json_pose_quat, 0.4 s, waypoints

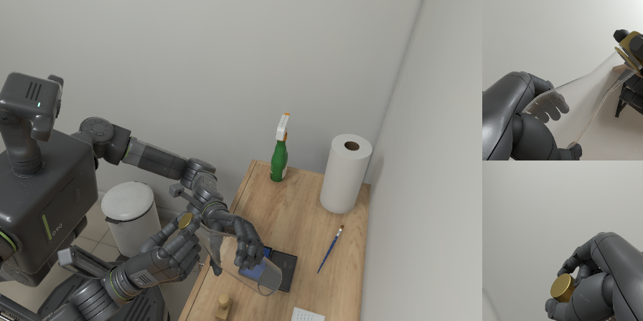R 534 -79 1170, 30 93 22, 75 -37 55, 16, tips 16 25 124, 15 68 125, 6 44 74, -10 40 66, -21 39 60. L 609 -88 1075, 30 -95 -12, -73 -15 -67, 40, tips 16 -18 123, 21 -74 124, 4 -72 125, -12 -76 121, -28 -83 109. Camera 744 -426 1666, -23 71 -67, 95 31 0
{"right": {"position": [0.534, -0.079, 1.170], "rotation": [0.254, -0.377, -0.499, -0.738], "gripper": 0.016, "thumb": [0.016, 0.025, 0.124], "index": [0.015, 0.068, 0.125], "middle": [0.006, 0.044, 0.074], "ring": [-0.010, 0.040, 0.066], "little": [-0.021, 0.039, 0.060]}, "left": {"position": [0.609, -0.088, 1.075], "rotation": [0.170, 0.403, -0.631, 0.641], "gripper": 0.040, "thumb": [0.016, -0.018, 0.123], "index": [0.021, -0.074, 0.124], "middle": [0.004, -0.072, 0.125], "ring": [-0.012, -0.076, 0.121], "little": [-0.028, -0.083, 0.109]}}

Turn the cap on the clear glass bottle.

{"right": {"position": [0.534, -0.076, 1.171], "rotation": [0.258, -0.368, -0.519, -0.727], "gripper": 0.012, "index": [0.015, 0.061, 0.125], "middle": [0.006, 0.044, 0.075], "ring": [-0.010, 0.040, 0.067]}, "left": {"rotation": [0.169, 0.404, -0.632, 0.639], "gripper": 0.025, "thumb": [0.017, -0.050, 0.115], "index": [0.020, -0.055, 0.120], "middle": [0.004, -0.061, 0.121], "ring": [-0.012, -0.071, 0.120], "little": [-0.027, -0.081, 0.109]}}
